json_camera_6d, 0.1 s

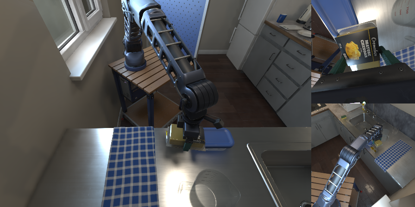R 121 133 556, -1 69 73, -14 72 -68, 92. Camera 619, 0 -69 -72
{"arm": {"position": [0.121, 0.133, 0.556], "rotation": [0.991, 0.103, -0.089, -0.136, 0.718, -0.683], "gripper": 0.092}}

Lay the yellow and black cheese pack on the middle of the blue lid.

{"arm": {"position": [0.189, 0.117, 0.564], "rotation": [0.999, 0.040, -0.029, -0.049, 0.724, -0.688], "gripper": 0.087}}
